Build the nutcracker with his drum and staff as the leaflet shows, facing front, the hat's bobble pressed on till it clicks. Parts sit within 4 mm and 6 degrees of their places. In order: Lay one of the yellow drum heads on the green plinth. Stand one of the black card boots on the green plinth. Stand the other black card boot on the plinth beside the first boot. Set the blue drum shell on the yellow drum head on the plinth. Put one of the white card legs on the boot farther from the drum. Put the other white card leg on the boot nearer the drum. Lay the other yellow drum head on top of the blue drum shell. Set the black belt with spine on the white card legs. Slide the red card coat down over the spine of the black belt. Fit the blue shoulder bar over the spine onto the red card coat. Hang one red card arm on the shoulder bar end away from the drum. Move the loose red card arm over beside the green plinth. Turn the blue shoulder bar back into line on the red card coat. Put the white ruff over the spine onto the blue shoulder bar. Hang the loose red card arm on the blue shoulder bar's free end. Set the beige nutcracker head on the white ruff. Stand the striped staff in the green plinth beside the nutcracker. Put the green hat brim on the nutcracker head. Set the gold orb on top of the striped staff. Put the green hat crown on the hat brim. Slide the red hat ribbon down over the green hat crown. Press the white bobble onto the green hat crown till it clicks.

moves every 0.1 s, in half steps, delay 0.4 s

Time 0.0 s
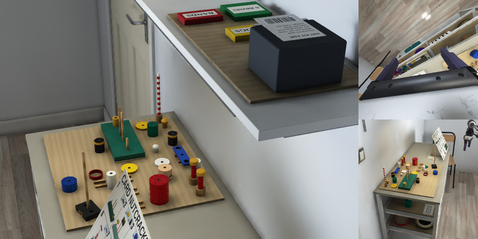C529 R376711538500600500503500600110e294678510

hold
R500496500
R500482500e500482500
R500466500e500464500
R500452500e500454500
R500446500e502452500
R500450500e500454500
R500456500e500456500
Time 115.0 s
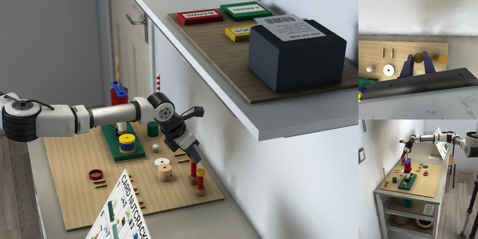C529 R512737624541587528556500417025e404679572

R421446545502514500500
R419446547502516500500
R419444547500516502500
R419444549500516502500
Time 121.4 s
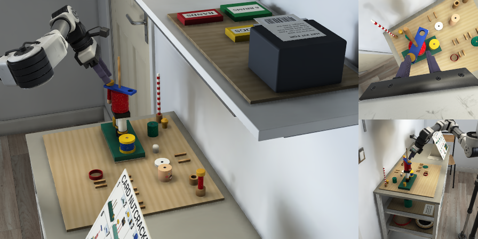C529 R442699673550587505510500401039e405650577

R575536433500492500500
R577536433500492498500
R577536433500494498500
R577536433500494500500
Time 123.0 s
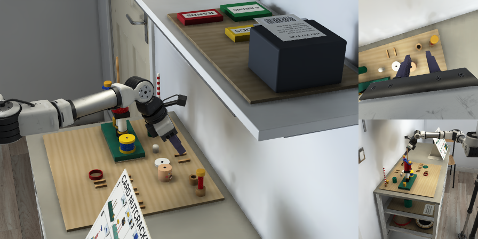C529 R506729616547587516531501405039e399677567

hold
R500498500500500500500
hold
hold
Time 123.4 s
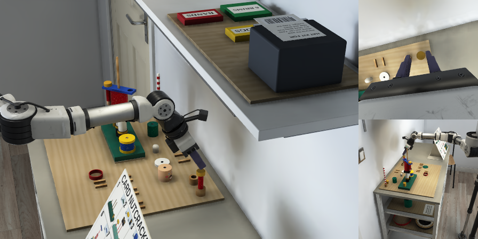C529 R517733609547587517533501406039e403680572

hold
R502514500
R502528500
R500534500
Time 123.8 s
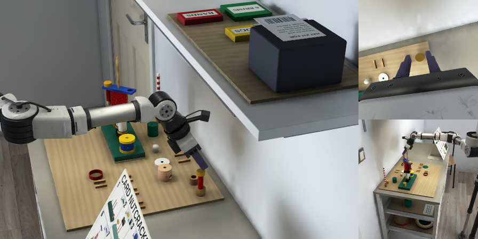C529 R517733609547587517533501406039e403680572

R500530500
R500518500
hold
hold
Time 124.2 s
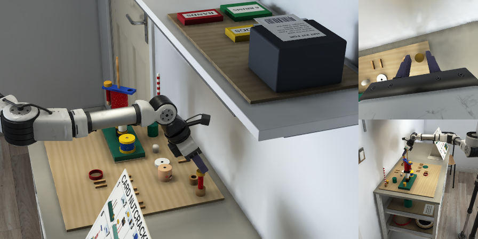C529 R517737609547587517533501406039e404682572

R498500500500500500484
hold
hold
hold
hold
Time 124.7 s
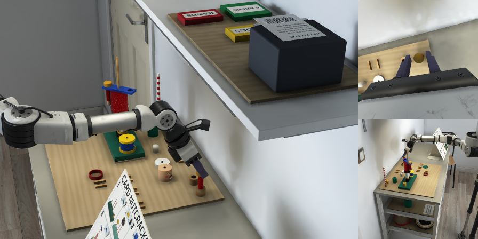C529 R517740609547587517533501406039e403684572

hold
hold
hold
R502486500
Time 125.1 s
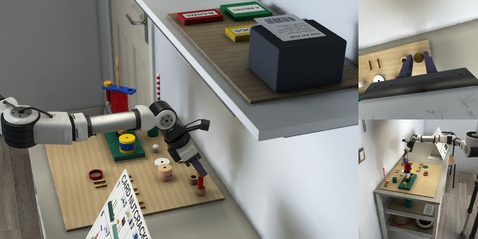C529 R517740609547587517533501406025e403684572

R500470500
R498458500
R496454504
R479454519500496500500
R460456535500492500500
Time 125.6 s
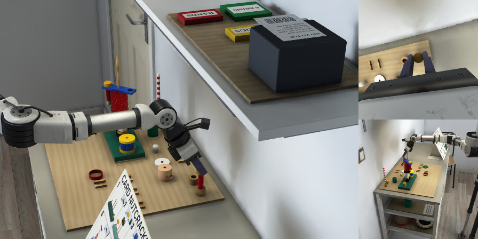C529 R517737609547587517533501406025e403682572

R445454548500484500500
R436452558500476500500
R432448562500472500500
R430448561500472500500
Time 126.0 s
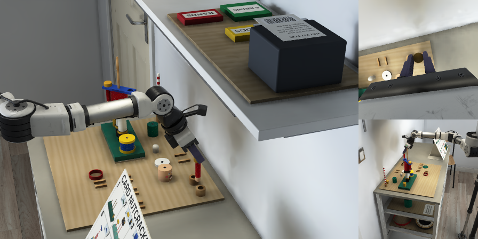C529 R514729612547587518535500406025e402678570

R430448561500472502500
R430448561502472502500
R430448563502472502500
R430448561500472500500
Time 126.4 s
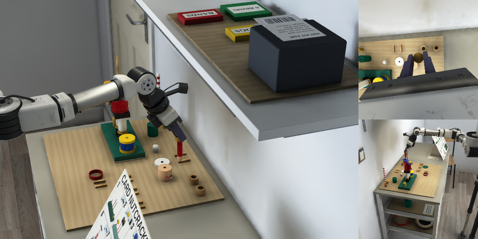C529 R500718624543587525550500414025e396673565

R430448561500470500500
R430448561500470502500e496490498
R430448561502472502500
R430448561502472500500
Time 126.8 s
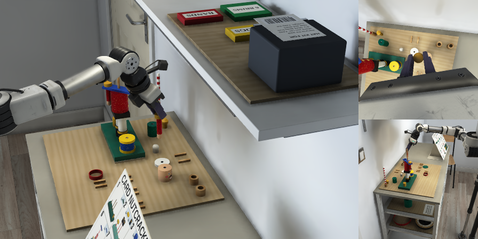C529 R484706637537587533567500426025e392669562

R432448558500472500500
R436454554500474500500
R453466541500482500500
R470478526500488502500
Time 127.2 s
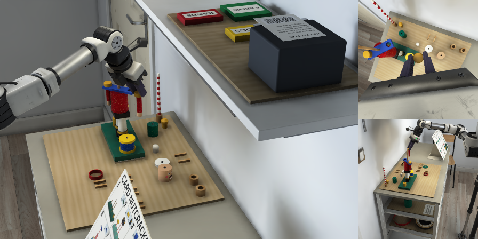C529 R466694651528587541582500443025e391664561

R485490513
hold
hold
hold
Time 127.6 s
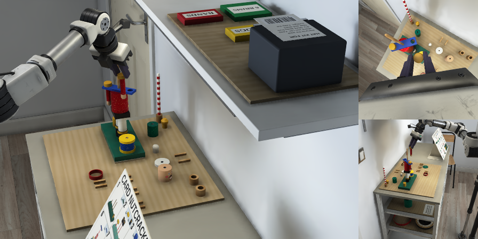C529 R456686660523587544589499455025e392661563

hold
R501502516
R500502534
R497504544
R497506542
R500510530502500498500
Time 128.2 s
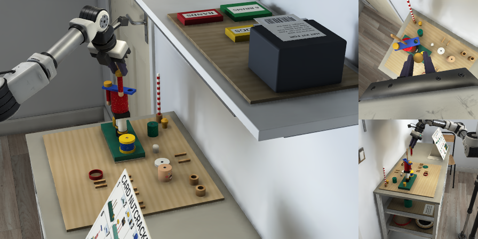C529 R455686661521587544590500456025e394660564

R501514514
R500516502500500500500
R500514500
R500510500
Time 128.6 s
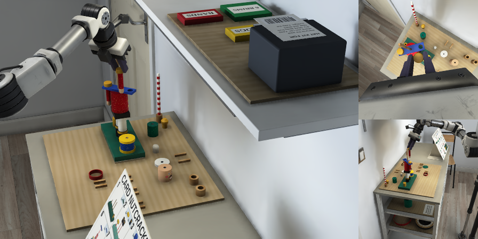C529 R455687669521587544590500457025e398659567

hold
hold
hold
R500516500
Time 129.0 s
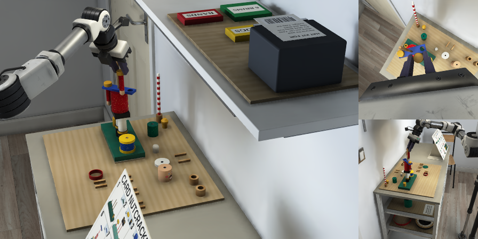C529 R455690671522587545590500457025e399660568

R500536500
R500558500
R500568500
R500554500
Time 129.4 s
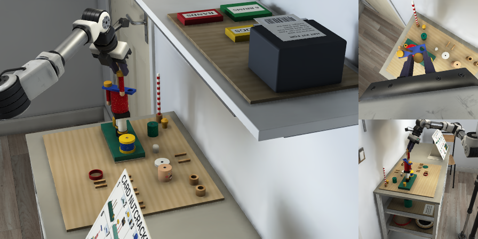C529 R455692671522587545590500457025e398661568

R498534500
R500514498
R500504498
hold
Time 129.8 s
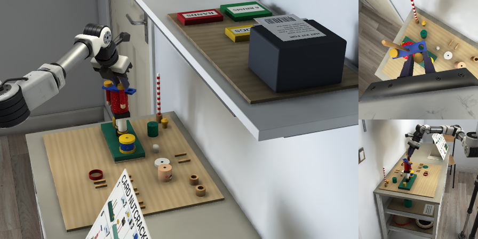C529 R455703671521587545590500457025e398666567

hold
R500500500500500500515
hold
hold
hold
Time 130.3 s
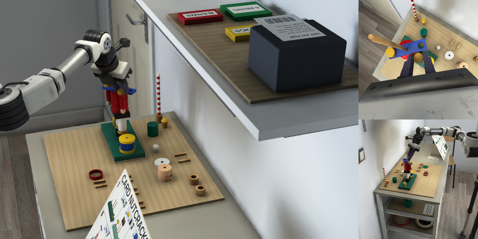C529 R454706671522587545590500457025e398668566

hold
hold
hold
hold
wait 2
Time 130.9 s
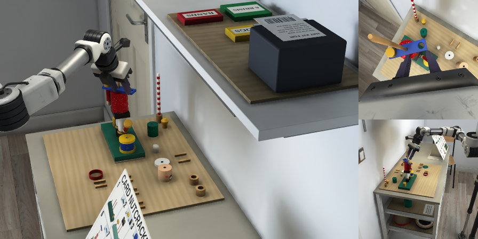C529 R454706671522587545590500457040e398668566

hold
hold
hold
hold
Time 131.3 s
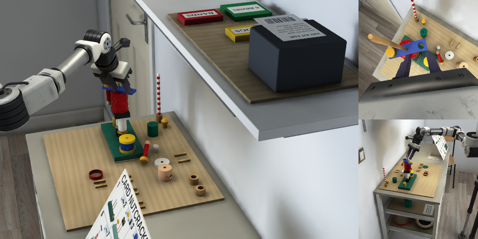C529 R454706671522587545590500457040e398668566

hold
R500484500
R500468500500498500506
R500474502500488500500
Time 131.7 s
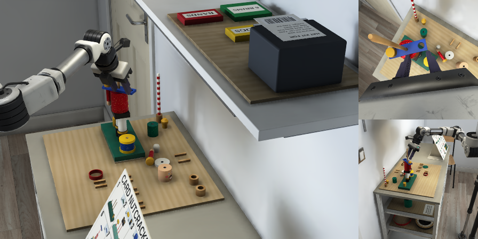C529 R454706671522587545590500457040e398668566

R498486504502476500500
R498494506504468500500
R497496508504464498500
R497498510502462498500
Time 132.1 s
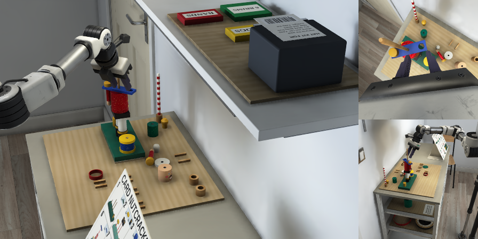C529 R454702671521587545591500458040e398666566

R497500510502462500500
R497500510504462500500
R497500510504462500500
R497500510502462500500
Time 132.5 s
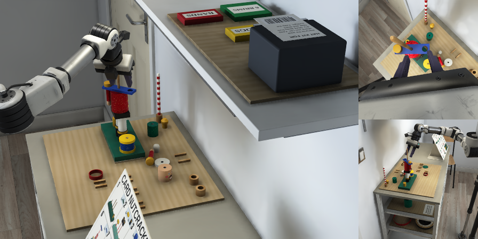C529 R454700672510586551598500482046e400670568

R497500510502462500500
R497498510504462500500
R497500508504462500500
R498500506502462500500
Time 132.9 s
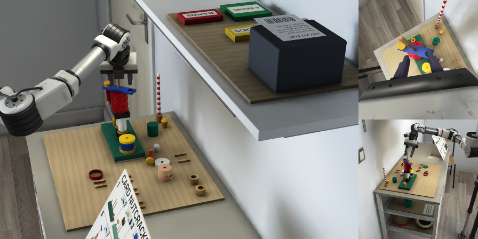C529 R453700674494584553599500510046e404674572

R495500508502462502500
R497500508502462502500
R498500506502462500500
R498498506502462500500
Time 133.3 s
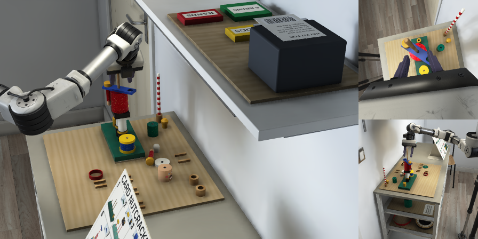C529 R453700676479583551592500539046e409677578

R498498506502462502500
R498500506502460502500e523488540
R498500504502462502500e522466536
R498500504502464502500
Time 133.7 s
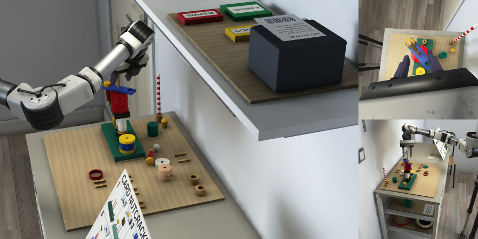C529 R452700677464582544577500564046e415677585

R498500504502468502500
R500500504500474502500e508460523
R500500502500482502500
R500498500500490500500e503474510
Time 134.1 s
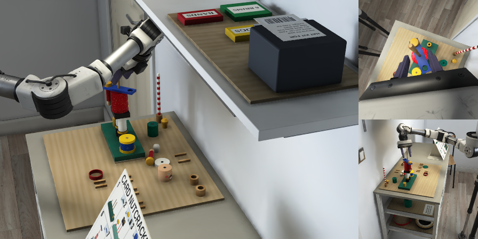C529 R452700678451581533556500583046e420674594

Re500492502
hold
hold
hold
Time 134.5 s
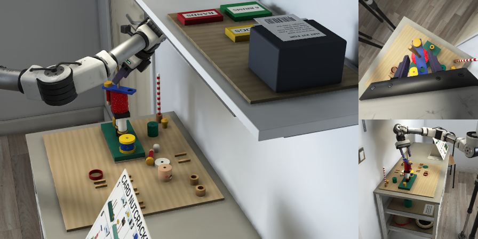C529 R451700679445580524540500592046e422668599

hold
R498508500
R496516502e496494494
R496526502e496488494
R496530502e496496494
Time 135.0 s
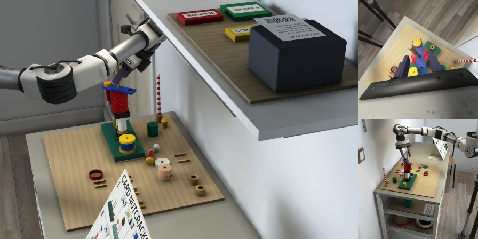C529 R451700679445580524540500592046e422667600

R496528504
R496520504
R498510502
hold
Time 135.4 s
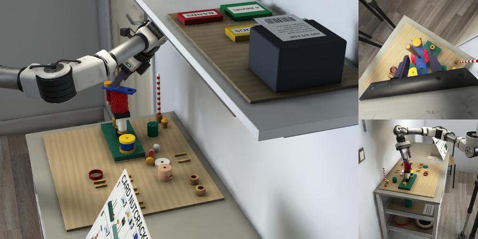C529 R451704679445580524540500592046e422666599

hold
R500500500500500500481
hold
hold
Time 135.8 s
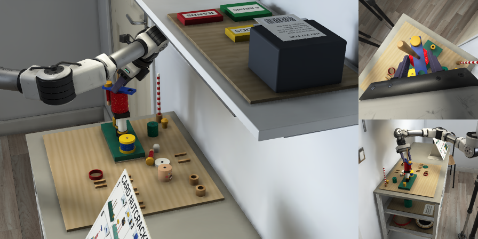C529 R450708680445580524540500592046e422667598

hold
hold
hold
hold
R500500500500500500497
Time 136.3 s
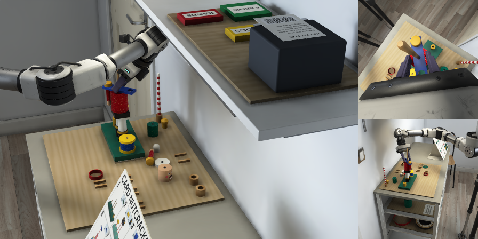C529 R450708679445580524540500592031e422667598

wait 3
R500498500500502500500
R500496500500508500500
R500498500500516500500
R500500500500524500500
R500500500500530500500
R500498500500534500500
R500498502500536500500
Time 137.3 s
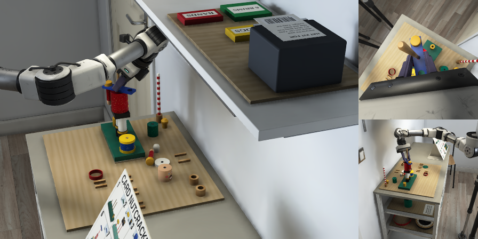C529 R450707680446580527545500589030e421667597

R502500502500538500500
R502500500500538500500
R502500500500538500500
R502500500500538500500
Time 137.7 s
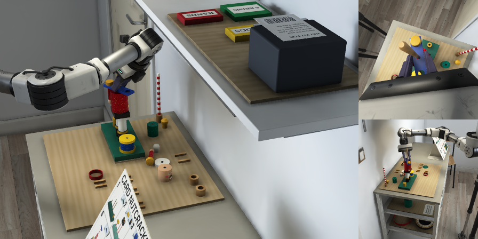C529 R450707680455580539566500575030e417667589

R500500500500538500500e472482466
R500500502502534500500
R500500500502528500500
R500500500500520500500
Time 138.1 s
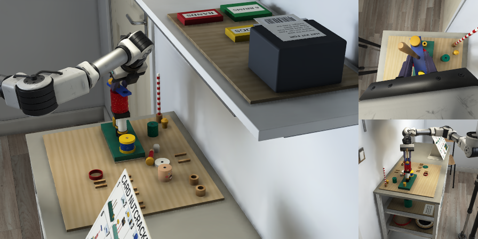C529 R450707680466580549583500557030e413667583

R502502500
R502504500500502500500
hold
hold
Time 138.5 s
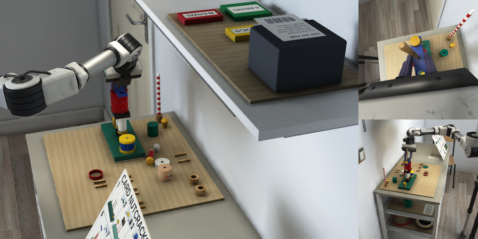C529 R450707680479580557594500534030e407663575

hold
R500500500500500500516
hold
hold
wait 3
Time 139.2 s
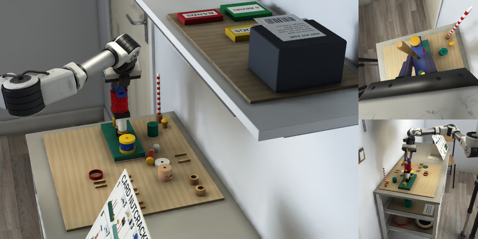C529 R450708680480580557594500533030e407663575

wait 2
R500486500
R500472498500500500516
R503464490498496500500
R505460480498492500500
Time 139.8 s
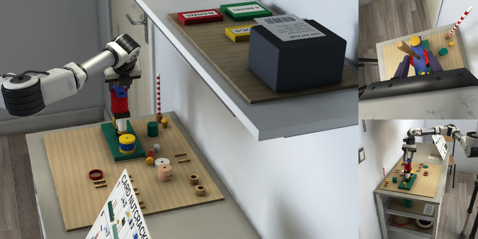C529 R450708680480580557594500533046e407663575

R508462476498490500500
R512470473498488500500
R518478473500488498500
R524490474498488498500
